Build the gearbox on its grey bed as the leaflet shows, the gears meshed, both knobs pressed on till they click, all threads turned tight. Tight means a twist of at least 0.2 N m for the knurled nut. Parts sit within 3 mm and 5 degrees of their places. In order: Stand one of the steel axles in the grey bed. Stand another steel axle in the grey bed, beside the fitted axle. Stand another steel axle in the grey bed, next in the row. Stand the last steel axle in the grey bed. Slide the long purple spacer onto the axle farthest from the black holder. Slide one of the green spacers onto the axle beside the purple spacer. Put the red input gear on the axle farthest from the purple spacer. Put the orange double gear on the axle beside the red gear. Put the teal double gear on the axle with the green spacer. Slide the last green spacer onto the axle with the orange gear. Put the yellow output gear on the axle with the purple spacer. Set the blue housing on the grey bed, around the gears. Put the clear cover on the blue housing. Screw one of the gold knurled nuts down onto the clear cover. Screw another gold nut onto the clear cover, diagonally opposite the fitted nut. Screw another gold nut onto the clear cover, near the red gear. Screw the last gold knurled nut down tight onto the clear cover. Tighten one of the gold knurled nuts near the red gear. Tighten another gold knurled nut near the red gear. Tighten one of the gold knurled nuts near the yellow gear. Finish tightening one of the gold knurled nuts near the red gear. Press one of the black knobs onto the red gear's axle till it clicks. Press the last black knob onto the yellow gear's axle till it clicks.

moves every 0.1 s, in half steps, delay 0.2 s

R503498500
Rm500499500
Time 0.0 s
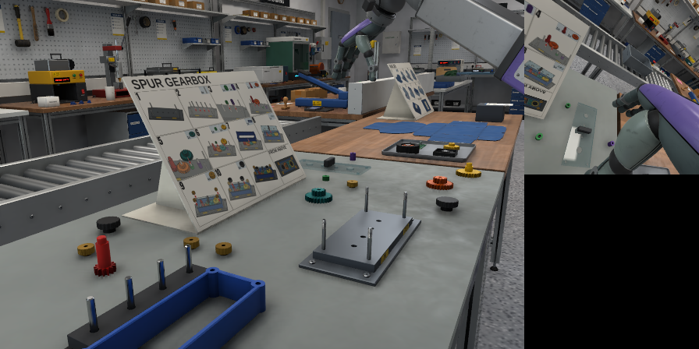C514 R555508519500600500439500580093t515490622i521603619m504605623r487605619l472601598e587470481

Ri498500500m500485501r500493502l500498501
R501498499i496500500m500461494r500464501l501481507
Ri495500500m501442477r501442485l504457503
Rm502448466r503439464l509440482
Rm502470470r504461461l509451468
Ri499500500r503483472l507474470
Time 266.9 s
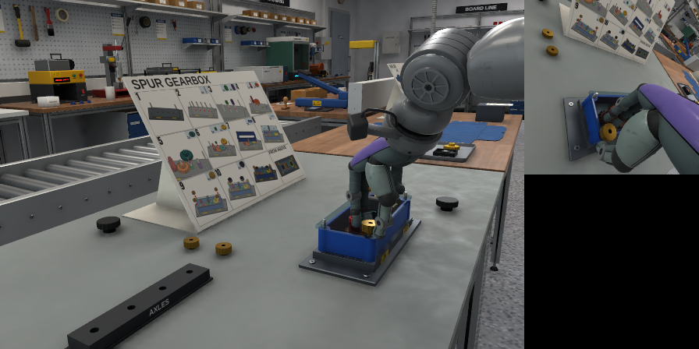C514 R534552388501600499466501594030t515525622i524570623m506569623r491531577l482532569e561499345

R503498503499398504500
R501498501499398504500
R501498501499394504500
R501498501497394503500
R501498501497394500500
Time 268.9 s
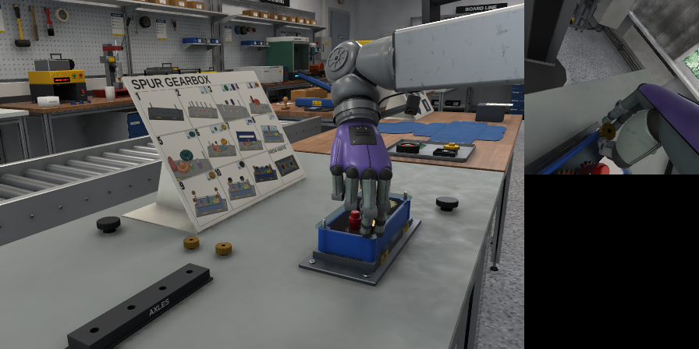C514 R534552389500600500484500401017t515531622i524563623m506563623r491530575l482532567e547500396

R501498499500610503500t502524490r500499496l501499496
R501498499500608503500t502525489m500488495r500499496l500499496
R503498500501608501500
R501498501501608501500r500499496l500500497
R503498500501608501500r500499496l501500497
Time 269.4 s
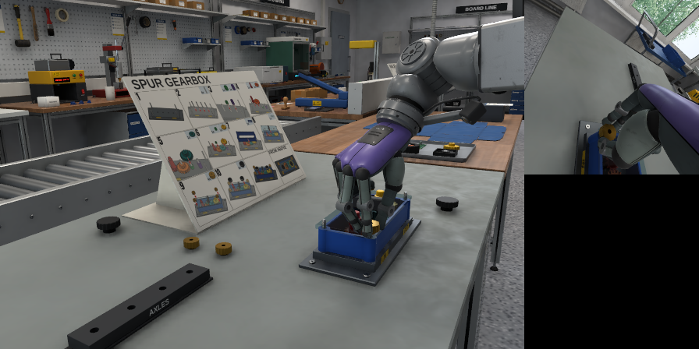C514 R534552388500600499409500459016t515531622i524561623m506562622r492529570l483530561e569499384

R503498500501608501500
R503498500503608500500r500500496
R503498500503604500500
R503498500503604500500
R501498499501600499500
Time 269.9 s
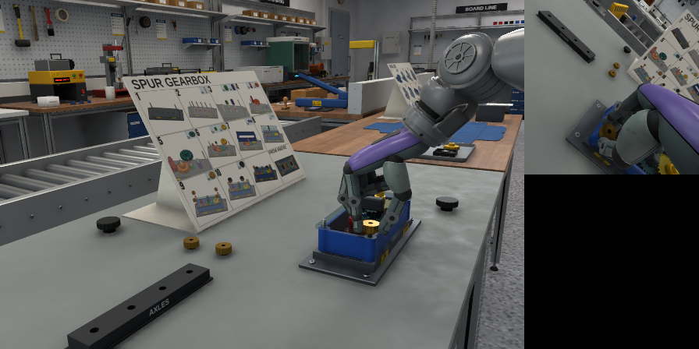C514 R534552389500600499416501555016t515531622i524562623m506562622r492528566l484530557e575499359

R501498499501600499500
R503498500501604499500
R503498500501606499500
R503498500500610497500
R503498500500608497500t507526489r500501498l500501500
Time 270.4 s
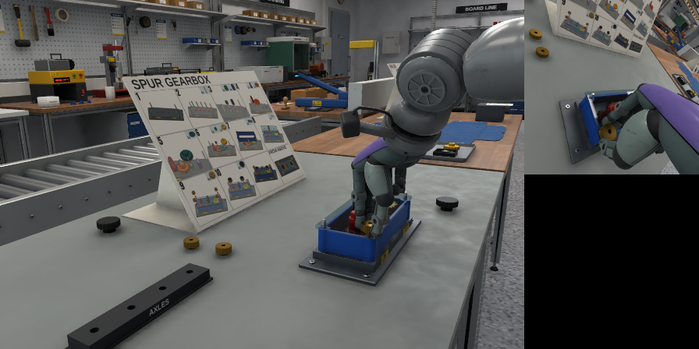C514 R534552389499600499496501600016t513531621i524561623m507563623r492528565l484530557e561499345

R503498500500608497500
R504498498500610497500
R504498498499610499500t507526489i498489497m498485494r500500498
R503496497499610499500
R503496497496608499500
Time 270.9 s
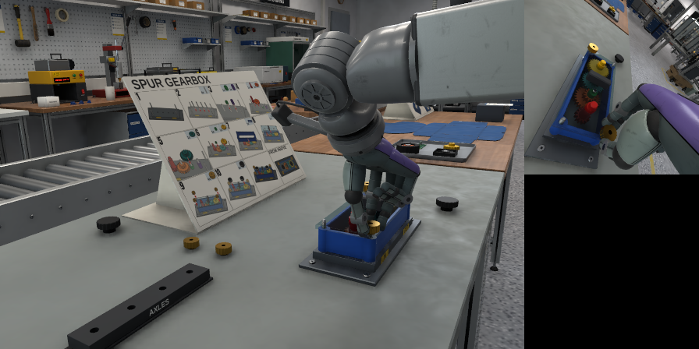C514 R534552389499600501582500557016t513531621i524560622m507563623r492529564l483531556e536499352

R503496497496590499500
R503496497499550499500t509526489i497488496m500487494
hold
R501498499500500500500
Rt511525489
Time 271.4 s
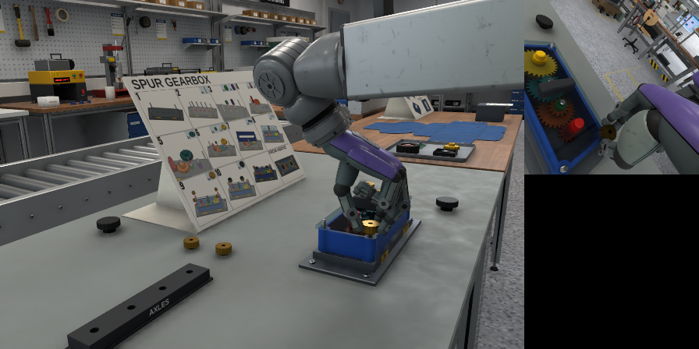C514 R534552389500600501599500488015t511531621i524560622m506563623r492529564l483531556e525499371

hold
hold
hold
R501496499501498501500
R501494499500486500500t505512496i499494498m500494497r500500499
R503494497499468501500t499500500i500499500m500499500r500500501
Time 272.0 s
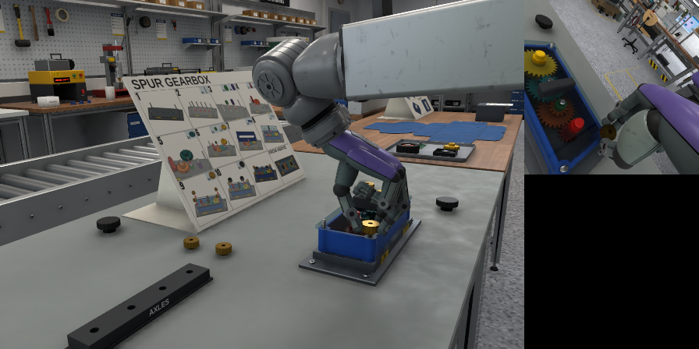C514 R534552389500600500599500489015t512531621i524561622m506563623r492529564l483531556e525500371

R504494498500438503500t499499500i500501500m500501500r499500500
R503494500501410501500r500500499
R503496500503398500500t499500500i499500500m500501500r500500499
R501496499503392500500t499500500i500501500m500501500
R503496500503390500500t500495500i500504500m500505500r500500501l500500501
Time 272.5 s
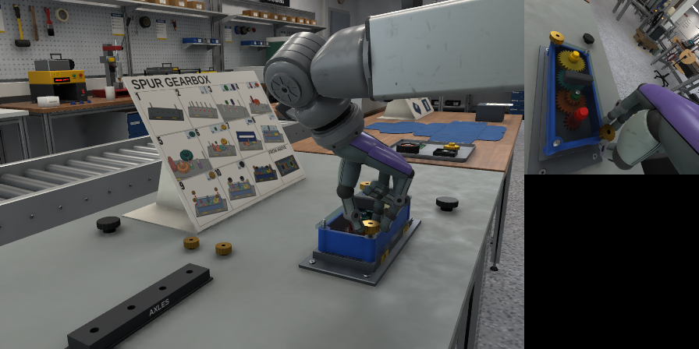C514 R534552389499600499592501539020t512529622i524563623m506565623r492529565l483531556e529499361

R503496500503398500500t502493500i500510500m500507500r499501506l500500506
R503496500503436500500t502495500i500508500l499500510
Rt502498500i500504500l500499508
R501498501501494501500m501501500r500502505l500501507
R503498500t501500500r500502504l500502504
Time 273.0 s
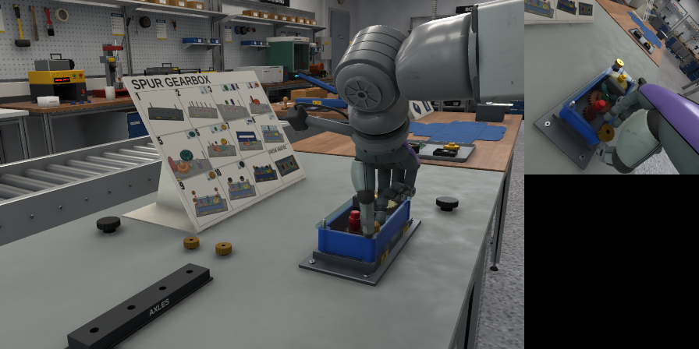C514 R534552389500600500540500592034t514523622i524572623m506571623r492529571l482531563e546498346

Rr500501503l500502504
R501496499r500500502
R501486499r500500502
R499476501500498500500i500501500m500501500l500500502
R485470507500488500500
